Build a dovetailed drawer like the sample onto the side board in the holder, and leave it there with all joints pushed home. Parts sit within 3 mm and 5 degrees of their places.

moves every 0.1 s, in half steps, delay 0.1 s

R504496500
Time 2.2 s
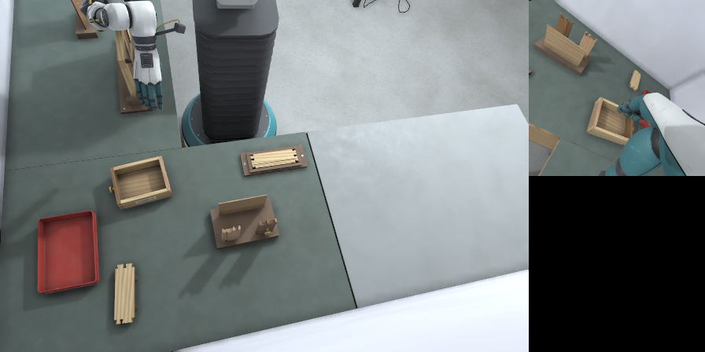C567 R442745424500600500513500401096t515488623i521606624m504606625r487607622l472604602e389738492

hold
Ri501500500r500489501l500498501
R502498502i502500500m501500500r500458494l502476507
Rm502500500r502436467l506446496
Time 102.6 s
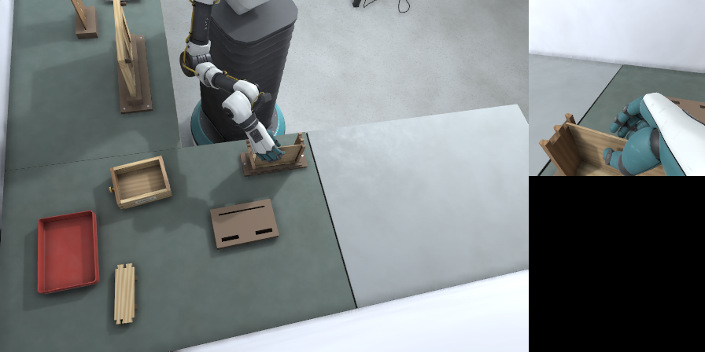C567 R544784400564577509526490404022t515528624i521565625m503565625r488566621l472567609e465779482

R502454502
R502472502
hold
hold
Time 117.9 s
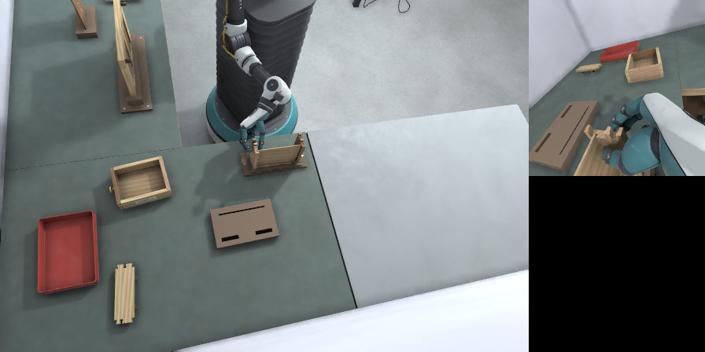C567 R522789401518557420403500478025t515525625i524565625m506565625r490541561l478540555e501781513

Rt500501500r500500502
Rr500500502l501500502
Ri500499500
Rr500500502
Rr500499501
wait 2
R499482512
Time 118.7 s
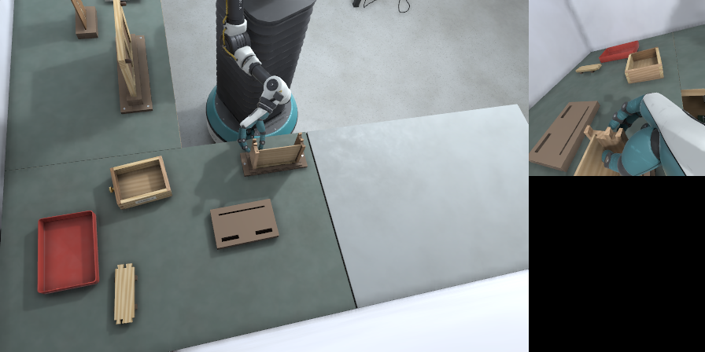C567 R522789401518557420403500478030t515524625i524569626m506569626r491540566l479539560e500781513

R498466522
R494448534
R490440537
R475438527504502500500
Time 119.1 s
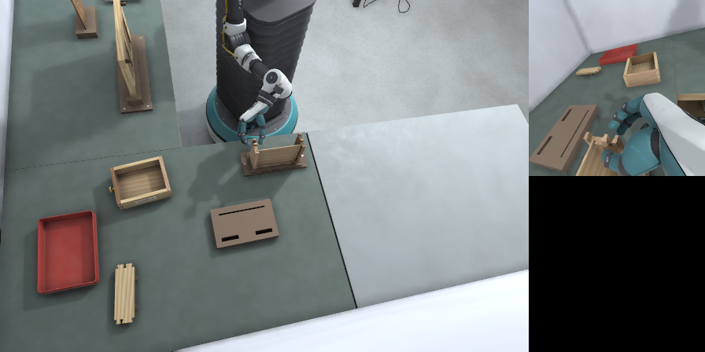C567 R521781407519557420403500478030t515524625i524569626m506569626r491540566l479539560e500782515

R457444509512504501500t500495500i500505500m500505500
R434460477520508502500t500483500i500517500m500517500
R417480453526508503500t500477500i500523500m500522500
R406490439528510503500
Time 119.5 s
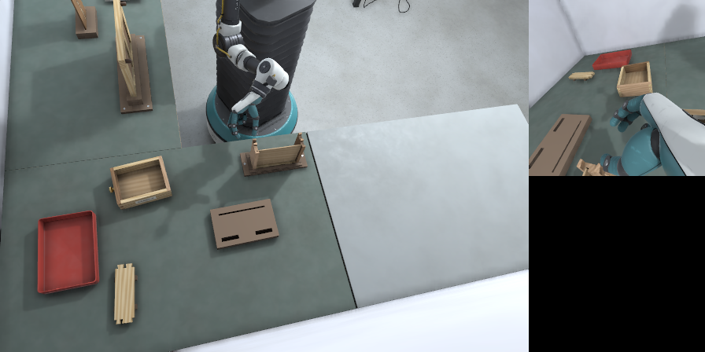C567 R509774404515566426402502481057t515511625i524584626m506583626r491540566l479539560e490778505

R402488443528508503500
R399484449526508503500
R396480454524508503500
R396478458524508503500
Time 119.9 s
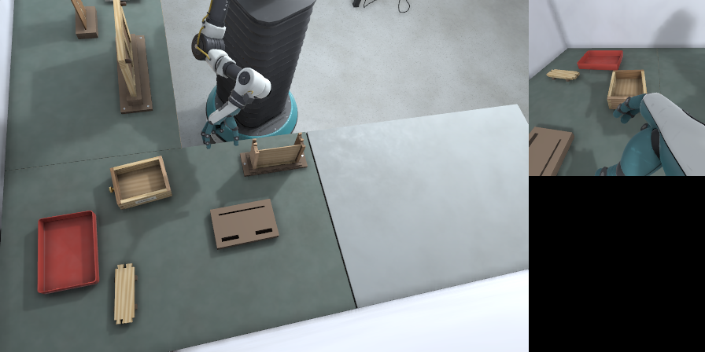C567 R489772393510578438401503487076t515501625i524593626m506592626r491540566l479539560e472766490

R394476462524508503500
R393474466524508503500
R393472470524508503500
R392470476524508503500
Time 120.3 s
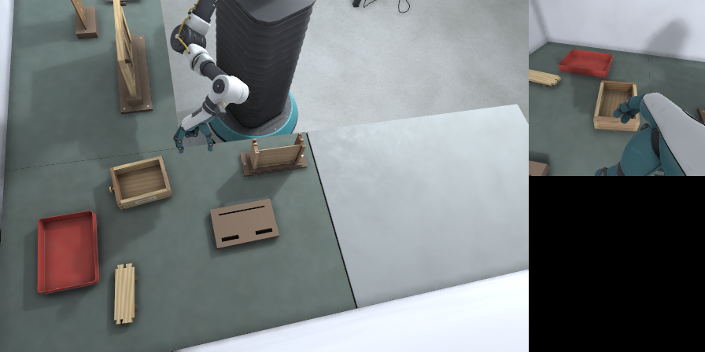C567 R470769387507586449400503492076t515501625i524593626m506592626r491540566l479539560e460754484

R390470480522508502500
R391470486522508502500
R388470492522506502500
R388470496522506502500
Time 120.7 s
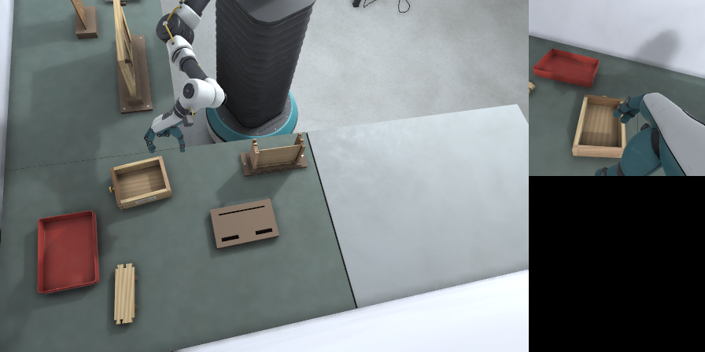C567 R446764383503594465400503498076t515501625i524593626m506592626r491540566l479539560e450736478

R387468500522506502500
R391470506522508502500
R396472509522508502500
R410476512520506504500
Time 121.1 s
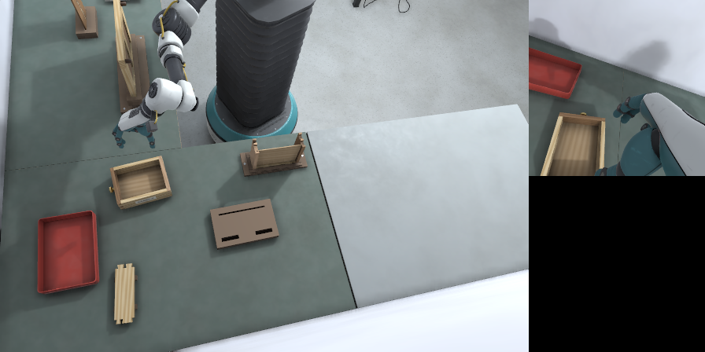C567 R427760383502597477400502502076t515501625i524593626m506592626r491540566l479539560e450731475

R426480512516506504500
R446486512512504503500
R461490510510502503500
R481494508
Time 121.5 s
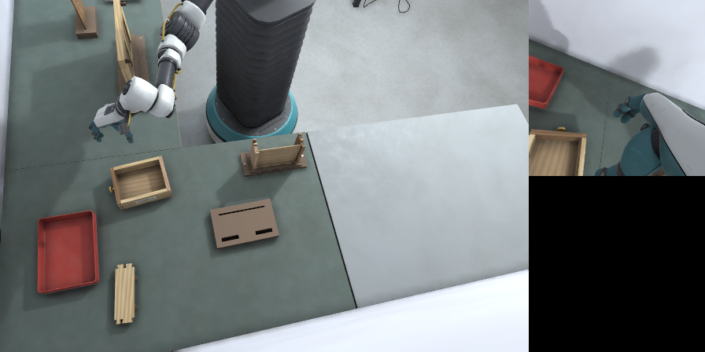C567 R411756385500599488400501506076t515501625i524593626m506592626r491540566l479539560e459726467

R495496506
hold
hold
R503496506
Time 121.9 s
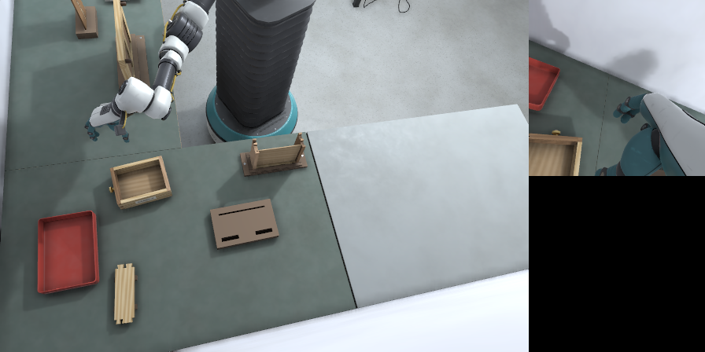C567 R410756385499599489400500506076t515501625i524593626m506592626r491540566l479539560e460725466

hold
hold
R503500506
R503508506e507510495
R501522506e505526494
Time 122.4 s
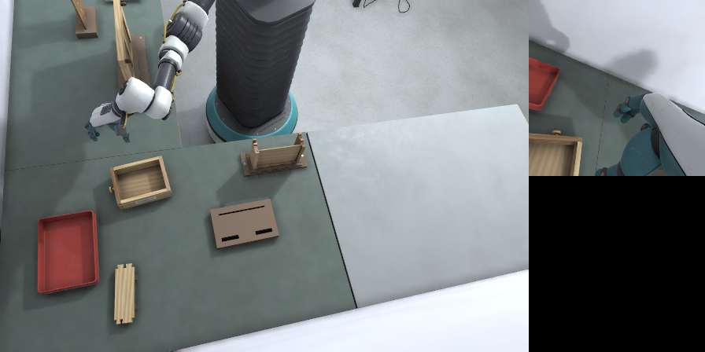C567 R410757385499599489400500506076t515501625i524593626m506592626r491540566l479539560e460726466

R501540506e502544496
R502550504e498552498
R502554504e498554500
R503552506e496552500
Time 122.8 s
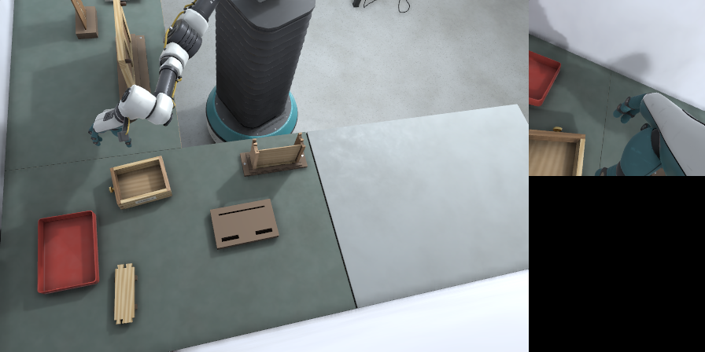C567 R410767385499599489400500506076t515501625i524593626m506592626r491540566l479539560e459736466

R503544508e496548500
R503538506500500500500e496546500
R501542506e496548500
R501546506e494550499
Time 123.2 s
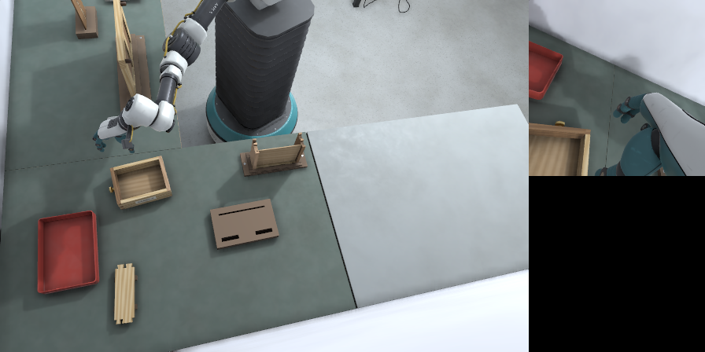C567 R411777385499599490400500506076t515501625i524593626m506592626r491540566l479539560e457745467

R501546506e490548501
R501540506e488544503
R501540506e488544503
R501542508e485542504
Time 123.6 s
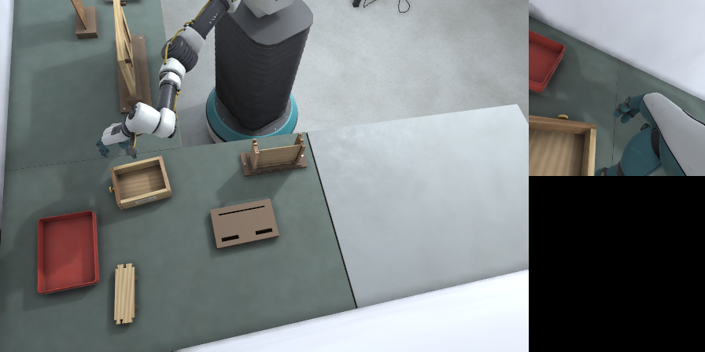C567 R411786385499599490400499506076t515501625i524593626m506592626r491540566l479539560e454754468

R501542508e481538506
R501532506e479530508
R501520506e479518506
R501504506
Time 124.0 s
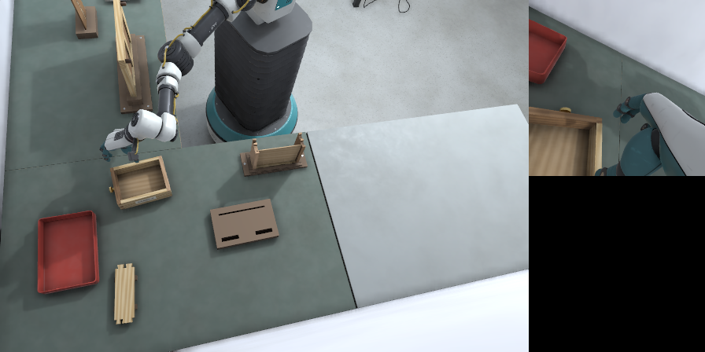C567 R410793385499599490400499506076t515501625i524593626m506592626r491540566l479539560e451759469

hold
hold
R501500510
hold
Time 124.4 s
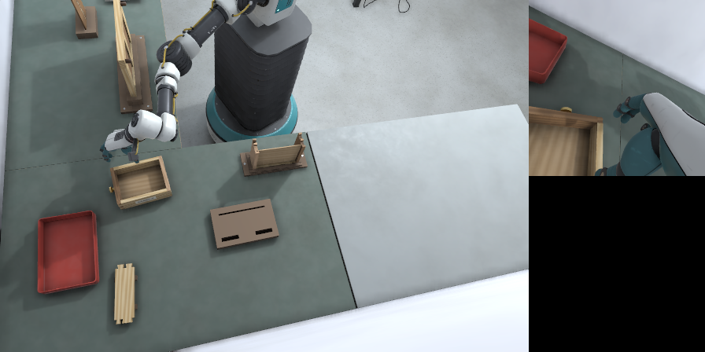C567 R411793385499599490400500506076t515501625i524593626m506592626r491540566l479539560e449760469

hold
B501497501
B505490504
B511481508
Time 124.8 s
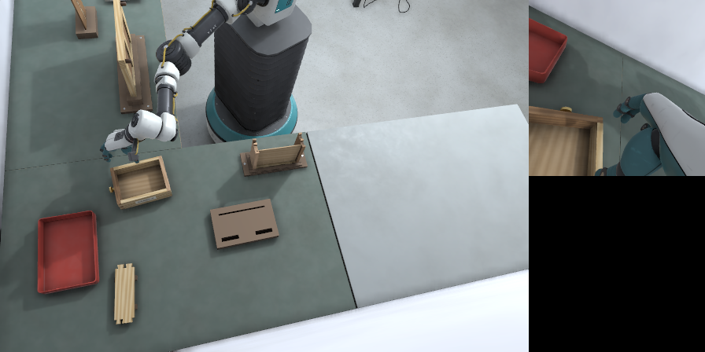C567 R411793384499599489400500506076t515501625i524593626m506592626r491540566l479539560e449759469

B516471512
B521462515
B525454518
B528448521
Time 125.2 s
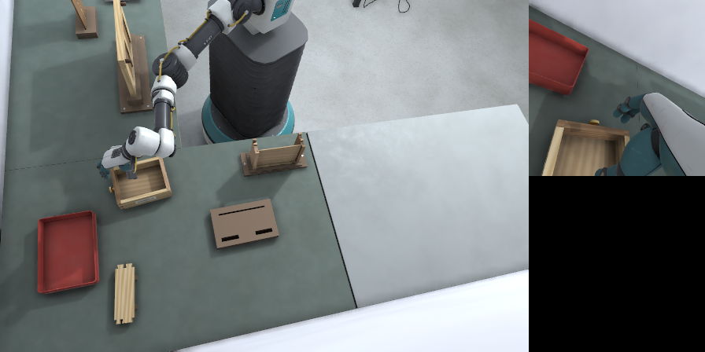C567 R411794363500599490400500501076t515501625i524593626m506592626r491540566l479539560e446760448

B531444523
B532442523
B533440524
B533440524
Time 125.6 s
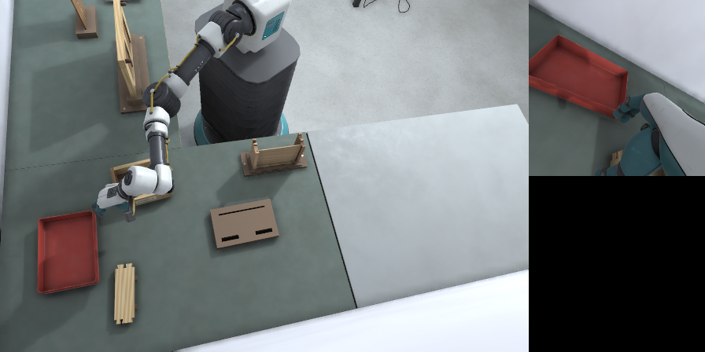C567 R414794333500599490400500495076t515501625i524593626m506592626r491540566l479539560e444760425

B532442524
B529447522
R503492510498500500500 B526452520
B522459516
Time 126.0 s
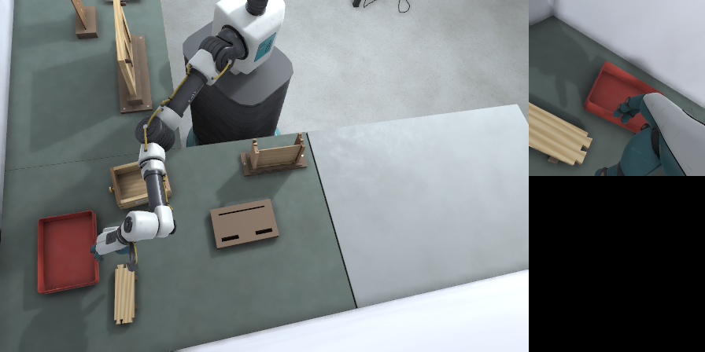C567 R421794297501599490401500488076t515501625i524593626m506592626r491540566l479539560e443759387

B518467513
B513476510
B507486506
R498494516
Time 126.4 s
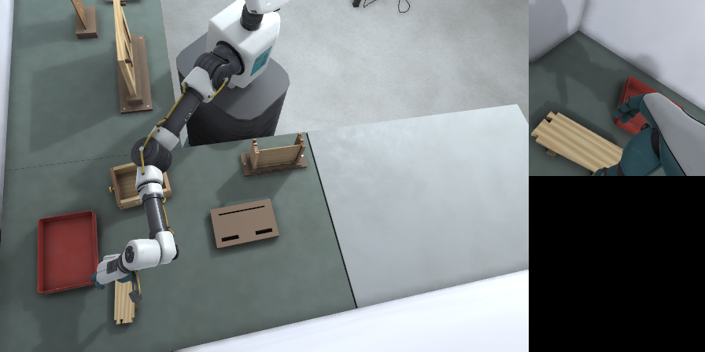C567 R424794282501599490401500485076t515501625i524593626m506592626r491540566l479539560e443759374

hold
hold
R499500510
hold
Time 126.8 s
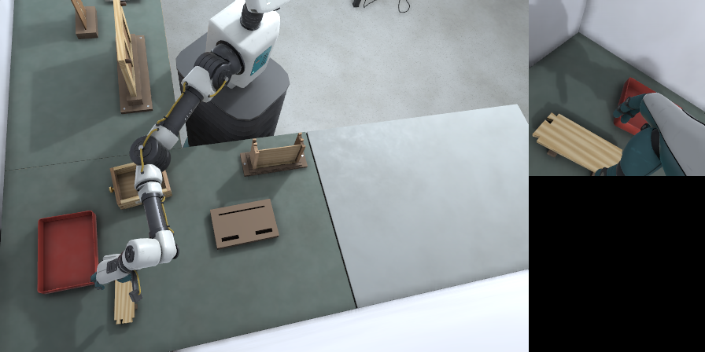C567 R424793283501599489401500485076t515501625i524593626m506592626r491540566l479539560e442758374

R500500504
hold
R501494506
hold
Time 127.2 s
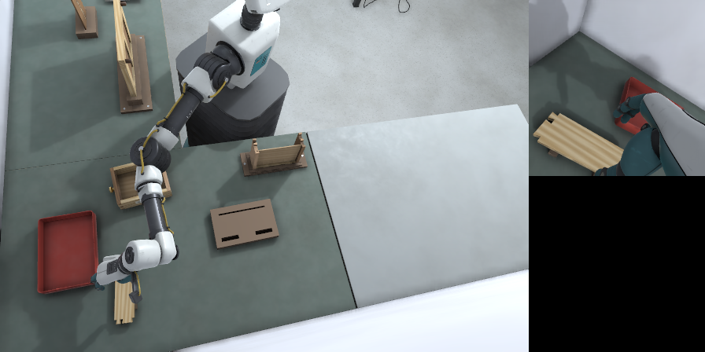C567 R424794283501599489401500485076t515501625i524593626m506592626r491540566l479539560e442758374

hold
hold
R497508508
R497520510
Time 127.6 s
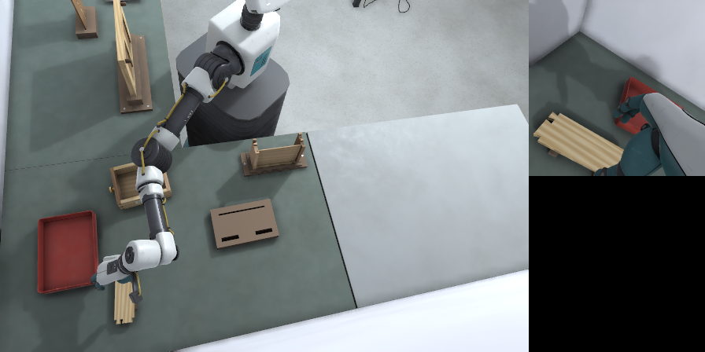C567 R424794283502599489401500485076t515501625i524593626m506592626r491540566l479539560e443759374

R497528510500500500500
R499532508
R499530506
R500522504
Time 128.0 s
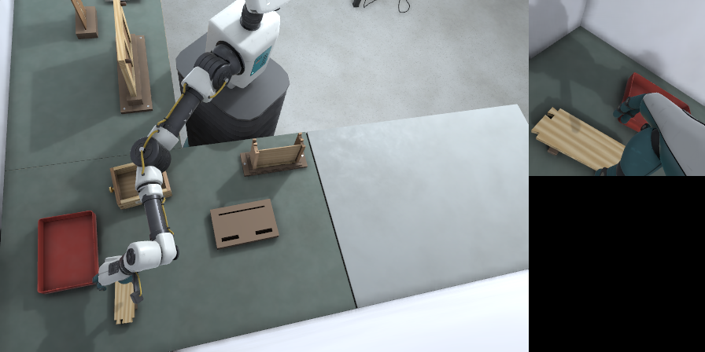C567 R423801283502599490401500485076t515501625i524593626m506592626r491540566l479539560e443761374

R501510506
R501502506
hold
hold
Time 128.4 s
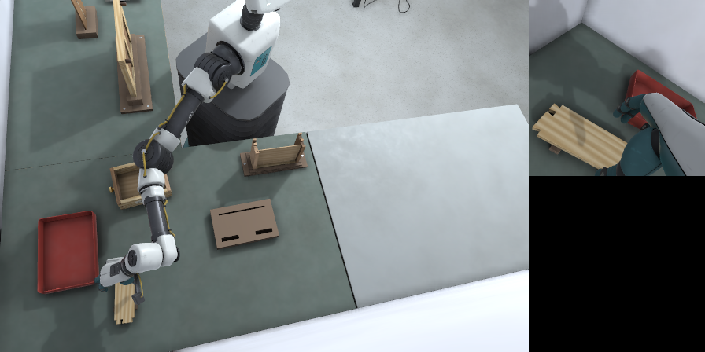C567 R424803283502599489401500485076t515501625i524593626m506592626r491540566l479539560e444763374

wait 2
R499512506
R498526504
R500538502
R500538502
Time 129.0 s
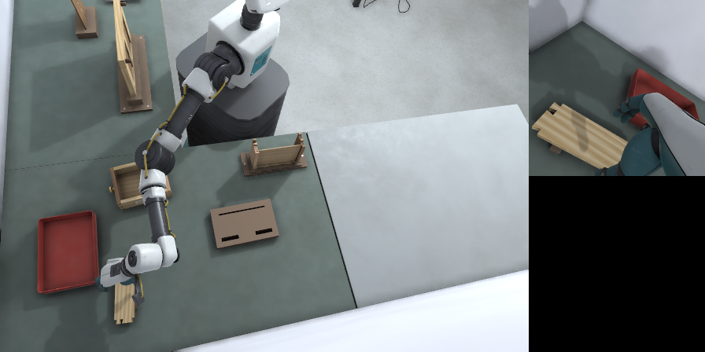C567 R423806282502599490401500485076t515501625i524593626m506592626r491540566l479539560e446766374

R502536502
R502530502
R502516504
hold
